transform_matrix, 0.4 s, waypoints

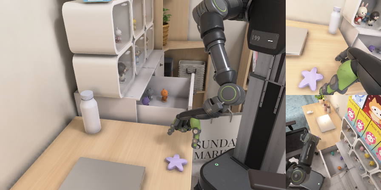R 530 34 796, 44 15 -88, 27 -96 -3, 56, tips 16 1 113, 17 97 110, 6 50 70, -12 46 64, -26 44 58. Camera 916 455 1268, -44 -76 -48, -85 52 -4
matrix: 0.855 0.266 0.445 0.530 0.222 -0.964 0.149 0.034 0.468 -0.029 -0.883 0.796; gripper: 0.056; thumb: 0.016 0.001 0.113; index: 0.017 0.097 0.110; middle: 0.006 0.050 0.070; ring: -0.012 0.046 0.064; little: -0.026 0.044 0.058

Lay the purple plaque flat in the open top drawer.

matrix: 0.856 0.265 0.444 0.567 0.221 -0.964 0.150 0.060 0.468 -0.030 -0.883 0.772; thumb: 0.016 0.001 0.114; index: 0.017 0.098 0.110; middle: 0.006 0.050 0.071; ring: -0.012 0.046 0.063
